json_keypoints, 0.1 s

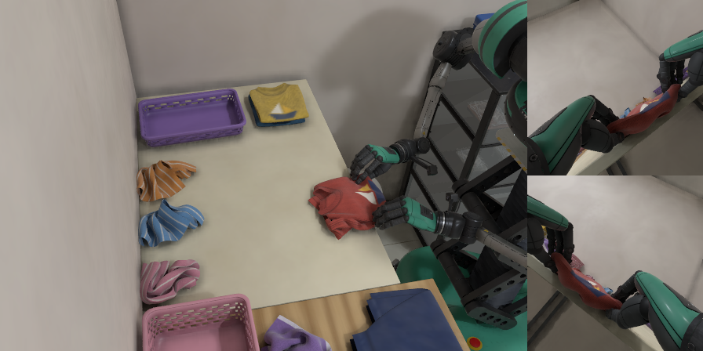R 433 -160 779, 81 26 -53, 50 18 85, 3, tips 16 34 125, 22 52 126, 4 52 126, -12 47 121, -27 49 110. L 431 -15 783, 79 -30 -53, -49 19 -85, 3, tips 15 -35 125, 22 -54 126, 3 -52 126, -12 -47 122, -27 -49 109. Base. Camera 900 777 1772, -15 -70 -69, -98 20 0
{"right": {"points": [335.8, -191.4, 842.3, 426.9, -161.8, 769.1, 438.4, -157.5, 788.8], "thumb": [15.8, 34.0, 125.2], "index": [21.9, 52.1, 126.2], "middle": [4.4, 52.4, 126.0], "ring": [-12.4, 47.0, 121.4], "little": [-27.2, 48.9, 109.6]}, "left": {"points": [335.7, 21.1, 846.2, 425.4, -12.8, 773.2, 436.6, -17.1, 792.4], "thumb": [15.5, -35.4, 124.9], "index": [21.8, -53.7, 126.2], "middle": [3.1, -52.4, 125.6], "ring": [-12.5, -47.2, 121.7], "little": [-27.4, -48.9, 108.9]}, "base": [0.0, 0.0, 0.000]}

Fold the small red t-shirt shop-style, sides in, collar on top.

{"right": {"points": [342.4, -191.7, 860.6, 433.7, -161.7, 788.1, 443.8, -158.1, 805.0], "thumb": [17.4, 56.0, 117.4], "index": [20.0, 39.0, 121.4], "middle": [4.7, 45.6, 122.5], "ring": [-12.4, 47.2, 121.1]}, "left": {"points": [341.9, 20.9, 864.9, 432.2, -13.4, 793.0, 442.1, -17.1, 810.0], "thumb": [17.2, -56.4, 117.3], "index": [20.2, -41.0, 121.2], "middle": [4.4, -46.2, 122.3], "little": [-27.0, -49.2, 108.7]}, "base": [-0.2, 0.0, 0.000]}
